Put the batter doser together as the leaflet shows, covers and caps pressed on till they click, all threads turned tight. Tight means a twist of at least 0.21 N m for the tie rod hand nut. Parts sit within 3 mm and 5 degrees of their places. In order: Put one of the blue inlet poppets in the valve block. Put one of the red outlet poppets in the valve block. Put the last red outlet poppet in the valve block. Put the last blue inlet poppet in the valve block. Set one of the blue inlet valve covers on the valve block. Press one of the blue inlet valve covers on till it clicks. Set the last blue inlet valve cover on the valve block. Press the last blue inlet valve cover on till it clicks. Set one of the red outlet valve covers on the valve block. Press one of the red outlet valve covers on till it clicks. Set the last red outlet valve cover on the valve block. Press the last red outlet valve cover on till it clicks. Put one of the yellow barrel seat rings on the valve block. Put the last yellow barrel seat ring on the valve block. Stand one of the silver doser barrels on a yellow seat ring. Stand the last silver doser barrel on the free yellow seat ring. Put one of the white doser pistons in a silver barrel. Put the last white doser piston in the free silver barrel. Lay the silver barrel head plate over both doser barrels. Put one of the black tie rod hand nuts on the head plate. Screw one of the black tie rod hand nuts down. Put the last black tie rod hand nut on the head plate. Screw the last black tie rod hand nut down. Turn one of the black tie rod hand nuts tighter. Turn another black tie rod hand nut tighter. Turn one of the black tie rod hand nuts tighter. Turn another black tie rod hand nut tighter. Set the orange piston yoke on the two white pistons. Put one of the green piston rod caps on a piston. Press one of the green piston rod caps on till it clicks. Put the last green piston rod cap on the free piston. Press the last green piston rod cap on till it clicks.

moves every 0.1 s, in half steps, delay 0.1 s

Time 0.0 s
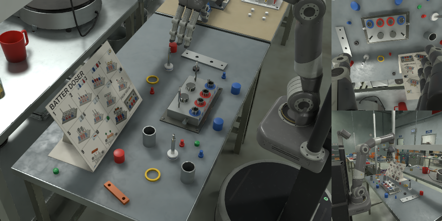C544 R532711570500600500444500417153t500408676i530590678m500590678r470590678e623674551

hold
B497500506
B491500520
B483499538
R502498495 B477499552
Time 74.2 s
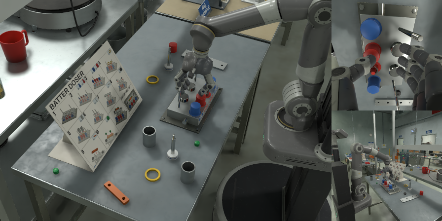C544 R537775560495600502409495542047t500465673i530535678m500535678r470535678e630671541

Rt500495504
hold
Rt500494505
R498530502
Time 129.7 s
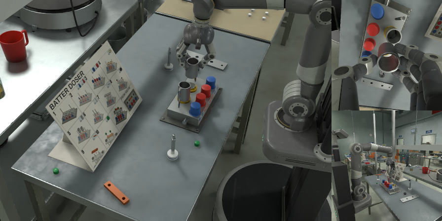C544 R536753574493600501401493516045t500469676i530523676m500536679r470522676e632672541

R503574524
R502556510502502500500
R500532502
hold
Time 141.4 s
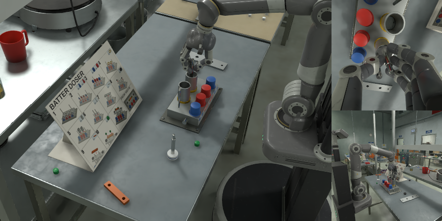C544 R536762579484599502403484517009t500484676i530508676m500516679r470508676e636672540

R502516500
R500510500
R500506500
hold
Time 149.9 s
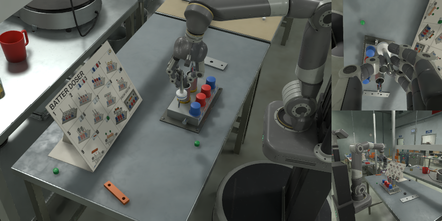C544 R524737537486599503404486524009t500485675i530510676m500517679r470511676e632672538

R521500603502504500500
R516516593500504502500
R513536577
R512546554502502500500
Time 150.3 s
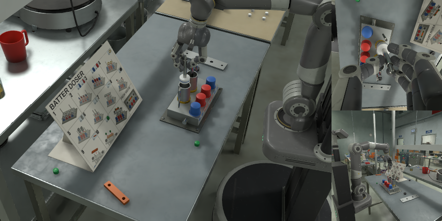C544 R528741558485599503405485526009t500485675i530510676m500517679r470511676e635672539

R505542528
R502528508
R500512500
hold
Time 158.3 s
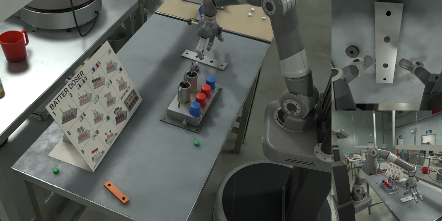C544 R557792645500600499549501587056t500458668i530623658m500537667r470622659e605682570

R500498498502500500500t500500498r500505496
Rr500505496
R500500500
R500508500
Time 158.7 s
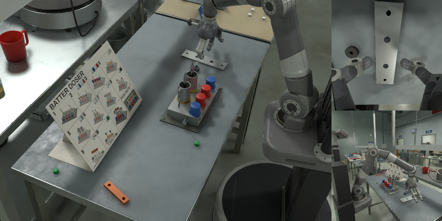C544 R557792645500600500549500587058t500459665i530625657m500539668r470625657e605682569

R498522500
R498530498
R500530500
R502524500
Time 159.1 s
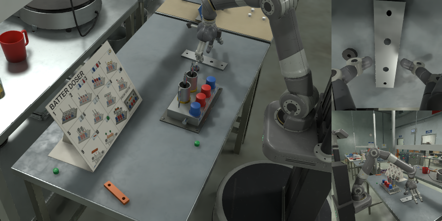C544 R556797645500600500549500587058t500458665i530625657m500539668r470624658e603683571

R500520500
R500516500t500504494m500495492r500501499
R500510500t500505492
hold
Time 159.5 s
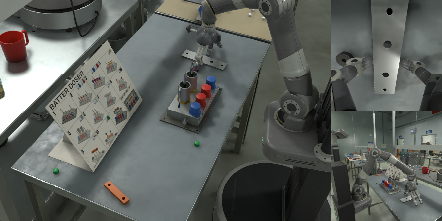C544 R557801645500600500549500587053t500460663i530625657m500536664r470623658e602684572

R500502500t500501500m500500499
Rt500501504i500498502m500495500r500500499
R500498500i500495504r500499501
Rt500502502i500494505m500494498r500498501
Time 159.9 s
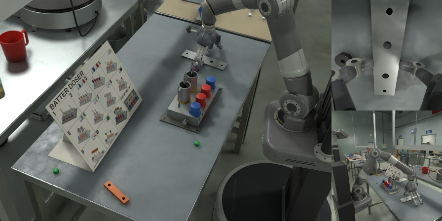C544 R557801645500600500549500587049t500462660i530624658m500534661r470621660e602684572

Rt500504498i500494505m500494498
Rt500505496i500496504r500499500
R500500498i500497503r500496503
hold
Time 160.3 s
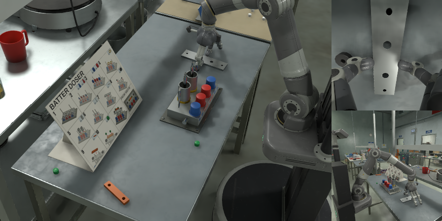C544 R557801645500600500549500587046t500464660i530618663m500533660r470619661e602684572

R500498500t500503498i500502499
hold
hold
R500496500t500504498i500501499m500493498r500498502
Rt500505498i500499500m500492497r500497502
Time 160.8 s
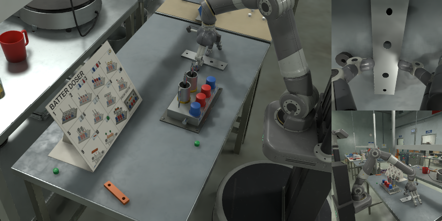C544 R557801645500600500549500587046t500463659i530618663m500533661r470616664e602684571

R500494500m500491497r500496503
R500490500
R500484500t500506497i500502498m500489496r500497502
R500480500t500507497r500496502
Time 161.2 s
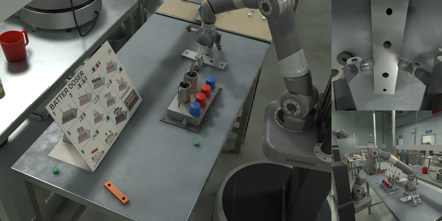C544 R557799645500600500549500587046t500463659i530612668m500533661r470612667e603683571

R500482500t500508497i500503497m500488496r500496502
R500490500i500504497m500487495r500496502
hold
Rt500509496i500504497m500485494r500497502
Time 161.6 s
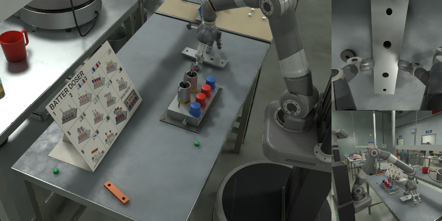C544 R556797645500600500549500587046t500463659i530610669m500533661r470607670e604683570

Rt500510496i500503498r500496502
R500490500t500510495i500502499m500484493r500496503
R500474500500496500500
R500452496500490500500t500512495i500499500m500482493r500496502
R500430492500482500500
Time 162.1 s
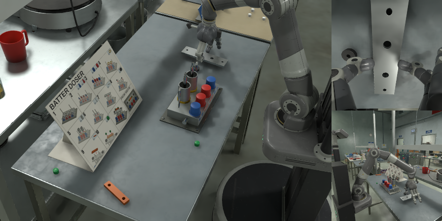C544 R556793645500600500547500588046t500463659i530612668m500533661r470603672e605681569

R495412486500472500500i500497502m500481492r500496502
R491404476500464500500t500513494i500493504m500480491r500497502
R486404463500458500500i500492505m500479491r500496502
R484408451498452500500
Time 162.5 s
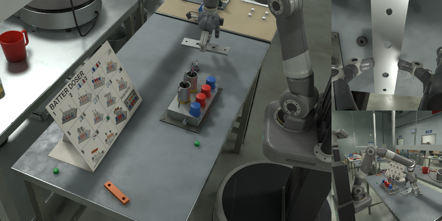C544 R555774641499600501525500597046t500463659i530607671m500533661r470599675e612677562

R479418441498448498500i500495503r500497501
R475430429500446498500
R470440417500444500500
R470452411498444500500
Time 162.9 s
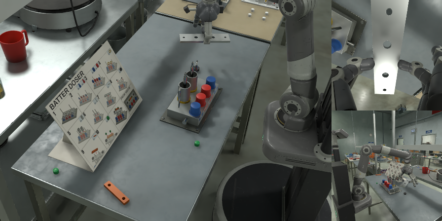C544 R550757627500600501484499599046t500463659i530601674m500532661r470595676e619674554

R468464407498444498500
R468472405500444498500
R468478403500446500500
R468482403498448500500
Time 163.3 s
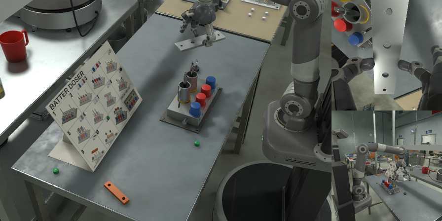C544 R543749606500600501444499583046t500463659i530600674m500532661r470595676e624673547

R466484403498452500500
R466488401498454500500
R470496405500460500500
R472506415500468500500
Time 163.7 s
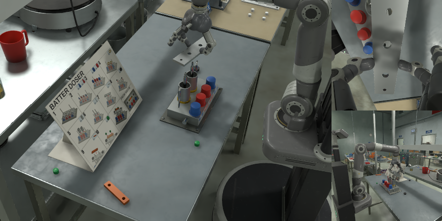C544 R536747584499600500417499556046t500463659i530600674m500532661r470595676e627672544

R477514435498478500500
R486520461498486500500
R493518482498492500500
R498508494
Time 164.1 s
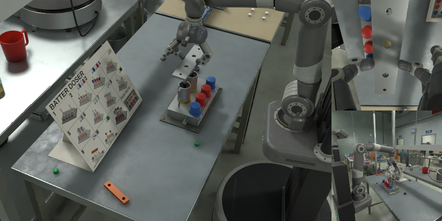C544 R532751571500600500409500542046t500463659i530600674m500532661r470595676e626672543

hold
hold
hold
R500502500
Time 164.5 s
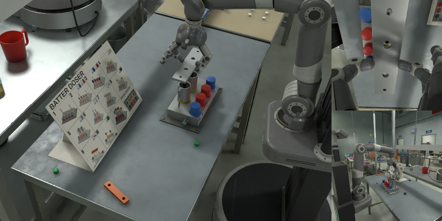C544 R531751571500600500409500542046t500463659i530600674m500532661r470595676e626672543

R500506500
R502510500
R502514500
R500518500
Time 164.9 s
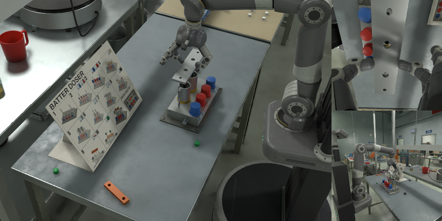C544 R532754571500600500409500542046t500463659i530600674m500532661r470595676e626672543

R500518500
R500516500
R500512500
R500510500
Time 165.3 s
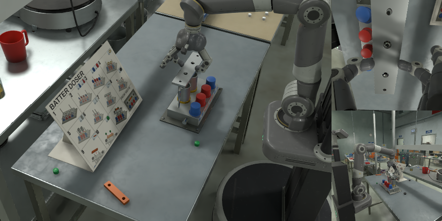C544 R531758571500600500409500542046t500463659i530600674m500532661r470595676e625672543

R500508500502500500500
R500506500
R500506500
R502508500
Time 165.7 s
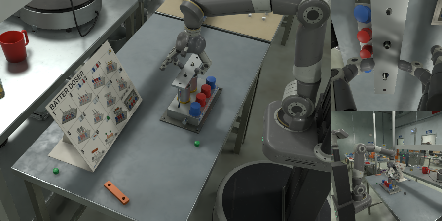C544 R531760571500600501409500542046t500463659i530600674m500532661r470595676e625672543

R502508500
R500508500
R500510500
R500514500
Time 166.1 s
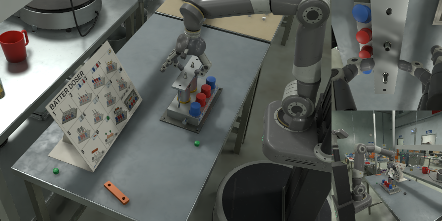C544 R531763571500600501409500542046t500463659i530600674m500532661r470595676e624672543

R500518500
R500518500
R500516500
R500512500
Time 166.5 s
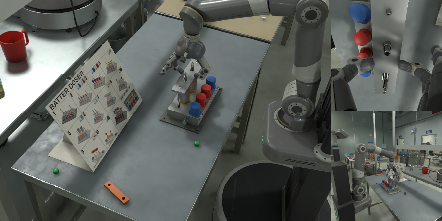C544 R531767571500600500409500542046t500463659i530600674m500532661r470595676e623673544

R500508500
hold
hold
hold
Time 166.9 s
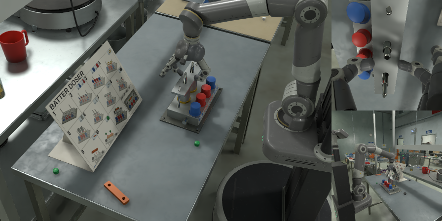C544 R531768571500600501409500542046t500463659i530600674m500532661r470595676e623673544

Rt500507497m500489496
Rt500499500m500499500
R502496500t500498503m500502500
R502494500t500497504m500503500
R500494500t500495507m500505502
R500492500t500494509i500512493m500509510r500514493
R500484500t500496505i500518488m500507509r500520489
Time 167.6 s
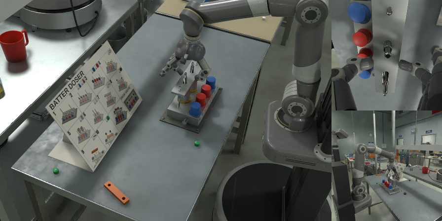C544 R531767571500600501409500542053t500459664i530601674m500536662r470595676e623672544

R500476500t500497503i500518488r500520488
R500472500t500499500i500511491r500516489
R500474500t500499501i500509493r500511491
R500484500t500501499i500506494r500508493
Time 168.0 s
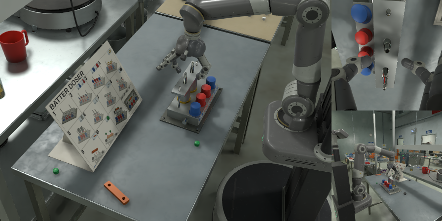C544 R531761571500600501409499542064t500455670i530620661m500542670r470621661e625672543

Ri500505496
Rr500503497
Rr500503497
Rr500505496
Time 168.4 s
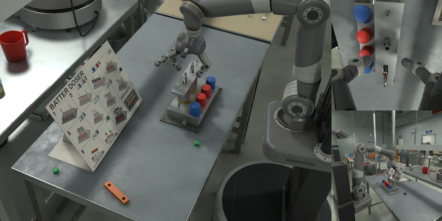C544 R531761571500600501409500542063t500456669i530625657m500542670r470619662e625672543

Rt500493504i500495504m500506504r500501499
Rt500477510i500485512m500520509r500493505
Rt500465510i500474517m500532509r500479513
Rt500458504i500471517m500540504r500480512
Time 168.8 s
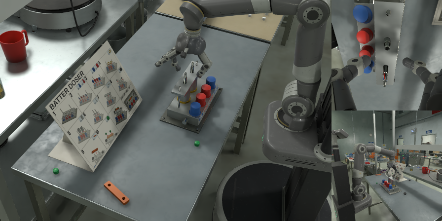C544 R531761571500600501409500542087t500445675i530617664m500554677r470613666e625672543

Rr500482509
Rr500491502
Rt500493498m500506499r500498499
Rt500497499i500498501
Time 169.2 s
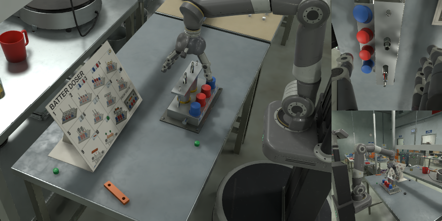C544 R531761571500600501409500542153t500409677i530592678m500589679r470588681e625672543

R500498500t500503499i500495500m500497499r500498498
R500484502t500511499i500487500m500488499r500489499
R502466508500498500500m500489500
R507448526500494500500t500510499i500489499m500489499r500490499
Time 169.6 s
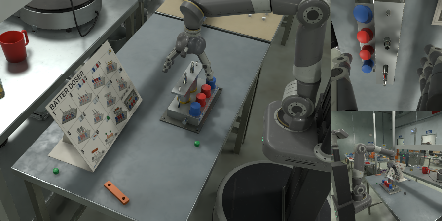C544 R532757572500600501409500541140t500417676i530580678m500580678r470580678e625672543

R512444546500490500500t500508500i500489500m500488500r500489500
R519464571500486500500t500507500i500488500m500488500r500488500
R524492593500484500500t500506500i500487500m500488500r500488500
R526516601500482500500t500507500i500488500m500488500r500488500
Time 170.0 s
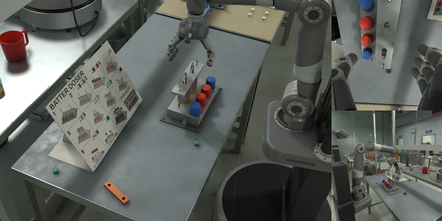C544 R536749587499600500405499532119t500425676i530567678m500567678r470567678e625672545

R526530601500480500500t500507500i500488500m500488500r500488500
R524540595500480500500t500508500i500488500m500488500r500488500
R524548591500482502500t500509499i500488500m500488500r500488500
R522560585502482502500t500510499i500488500m500488500r500488500
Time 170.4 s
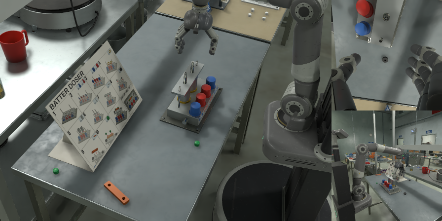C544 R541758608499600499401499517097t500433676i530553678m500553678r470553678e620673550

R521568577502480502500t500511500i500488500m500488500r500488500
R517580565502482500500t500511500i500488500m500488500r500488500
R514590551502484500500t500511500i500488500m500488500r500488500
R507590534502486502500t500511500i500495500m500495500r500495500
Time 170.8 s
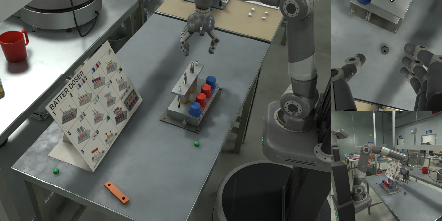C544 R545773622499600499400499504075t500443676i530541678m500541678r470541678e614676558

R505584520500488502500t500512500i500495500m500495500r500495500
R502564510t500512500i500496500m500496500r500496500
R500544504502496500500t500512500
R502522498t500503500i500499500m500499500r500499500
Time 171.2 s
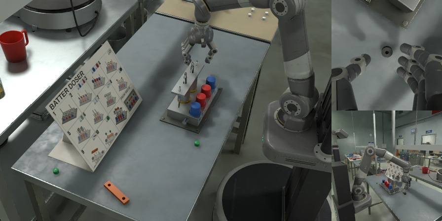C544 R546789626498600499400498497056t500455676i530534678m500534678r470535678e609678563

R500506498t500505499i500496499m500497499r500496499
Rt500503500i500499500m500499500r500499500
Rt500505500m500500501
Rt500504500m500501500
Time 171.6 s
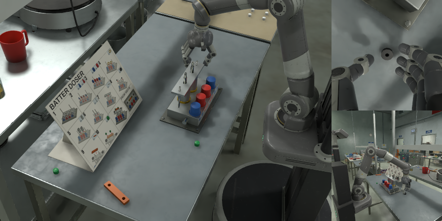C544 R546791626498600500400498496048t500461676i530532678m500532678r470532678e609678563

Rt500506499i500498500m500497500r500497500
R500508500t500502500i500499500m500499500r500499500
R502524500i500501500m500501500r500501500
R502532500m500502500
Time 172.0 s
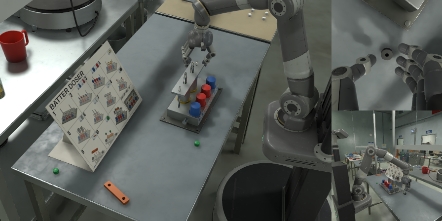C544 R546792626498600500400498496043t500465675i530531678m500531678r470531678e608679563

R500530498
R500520498
R500508500
hold
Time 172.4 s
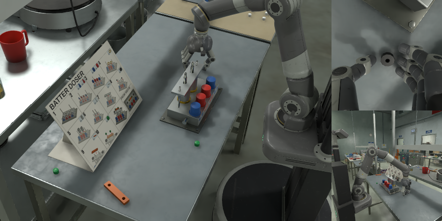C544 R546798626498600500400498496045t500465676i530533678m500533678r470533678e607680564

Rt500504500i500496500m500496500r500496500
Rt500511500i500488500m500488500r500488500
R500500500500500502500t500511500m500488500r500488500
Rt500511500i500488500m500488500r500488500
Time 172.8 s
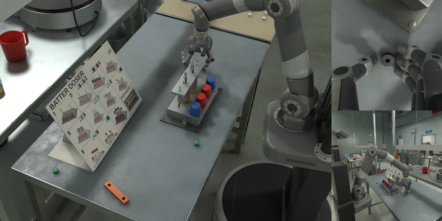C544 R546798626498600500400498496030t500471676i530525678m500525678r470525678e607680564

Rt500504500i500495500m500494500r500495500
Rt500501500i500500499m500498499r500500499
Rt500504498i500500499m500496498r500500499
Rt500508497i500499499m500494497r500498499
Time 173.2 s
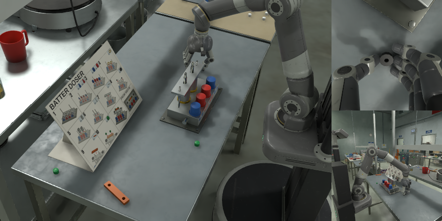C544 R546798626498600500400498496028t500473676i530520677m500524679r470520677e607680564

R500502500t500510496i500497499r500497499
Rt500509497m500492497r500497499
Rm500491498
hold
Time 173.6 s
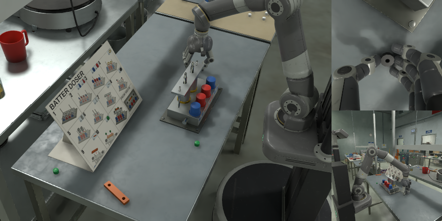C544 R546798626498600500400498496026t500476675i530518677m500525679r470518677e607680564

Rt500506498
R500498500i500499500
R500484500
R500462500
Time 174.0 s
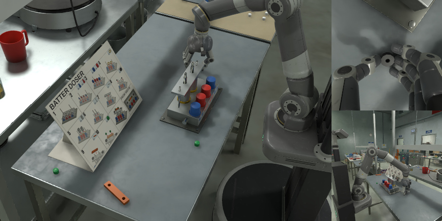C544 R546796626498600500400498496027t500476675i530517676m500526679r470517676e608679564

R500436498500502500500
R500416494500504500500t500506499m500489497r500499500
R497402484500506502500
R497396476500506502500
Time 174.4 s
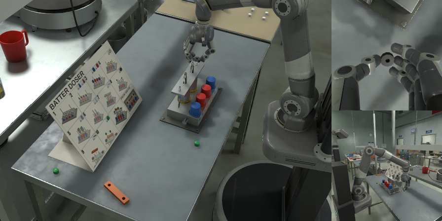C544 R546779624496600500400496499026t500476675i530517676m500525679r470517676e614676558

R496400462500506502500
R494410446498508502500
R491428424498508500500
R488448410500506500500
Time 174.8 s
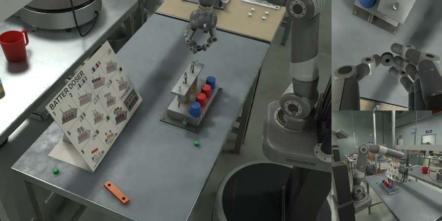C544 R544759612495600500400495505026t500476675i530517676m500525679r470516676e623673550

R488468406500504500500
R490484410498504500500
R493502436498504500500
R494514460
